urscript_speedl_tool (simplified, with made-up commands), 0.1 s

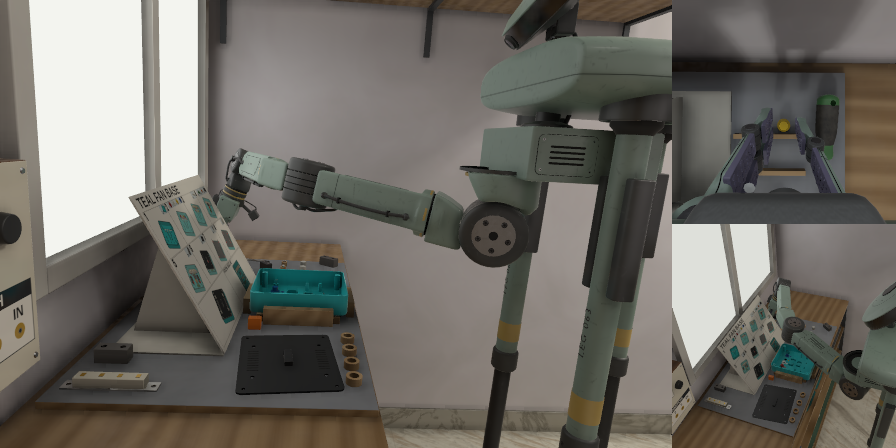R -326 309 1209, -37 93 -2, -5 0 100, 29. Base. Camera 1144, 1 19 98, 100 -6 0

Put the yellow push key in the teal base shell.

speedl(in_tool([0.000, 0.000, 0.000, 0.00, 0.00, 0.00]), a=5)
rq_move(194)
set_base([0.000, 0.000, 0.00])
